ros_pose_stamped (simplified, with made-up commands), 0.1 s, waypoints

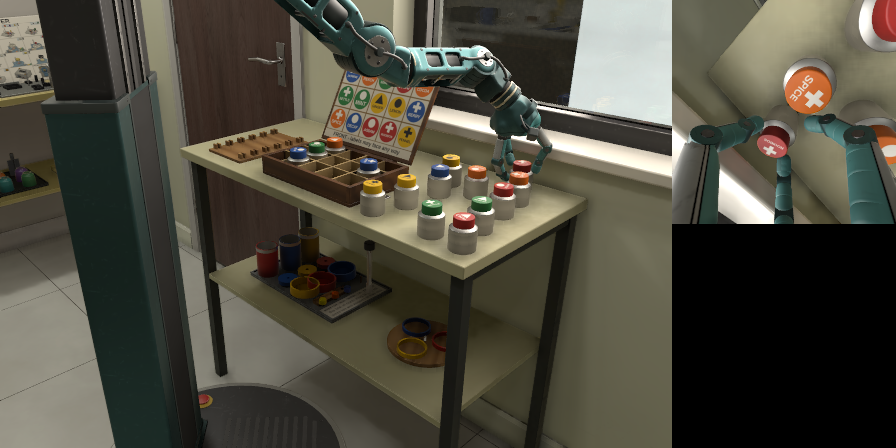R 639 249 51, 21 16 -97, -90 41 -13, 56, tips 0 -36 153, 31 18 152, -32 18 152. Base. Camera 233 -998 498, 1 91 -42, 100 -2 -1
pose: {position: {x: 0.6392, y: 0.2494, z: 0.0508}, orientation: {x: -0.544, y: 0.829, z: 0.009, w: 0.130}}
gripper: {position: 0.0557}
thumb: {thumb_x: 0.0000, thumb_y: -0.0357, thumb_z: 0.1527}
index: {index_x: 0.0313, index_y: 0.0181, index_z: 0.1523}
middle: {middle_x: -0.0317, middle_y: 0.0183, middle_z: 0.1525}
base: {forward: 0.0000, left: 0.0000, turn_left: 0.000}

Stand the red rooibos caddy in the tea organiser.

pose: {position: {x: 0.6390, y: 0.2492, z: 0.0506}, orientation: {x: -0.547, y: 0.827, z: 0.008, w: 0.131}}
gripper: {position: 0.0280}
thumb: {thumb_x: 0.0000, thumb_y: -0.0277, thumb_z: 0.1527}
index: {index_x: 0.0253, index_y: 0.0151, index_z: 0.1523}
middle: {middle_x: -0.0222, middle_y: 0.0124, middle_z: 0.1525}
base: {forward: 0.0000, left: 0.0000, turn_left: 0.001}
